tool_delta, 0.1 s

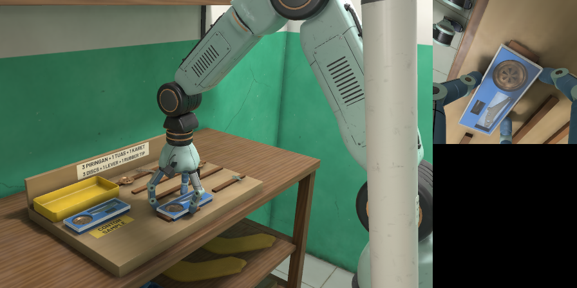R -71 466 863, 0 100 0, -78 0 63, 83, tips 0 -40 147, 46 29 146, -46 29 146. Base. Camera 515, 1 35 94, 100 -3 0

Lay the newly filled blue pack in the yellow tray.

R500501490500500500485t500507499i499498500m500498500 B500500500
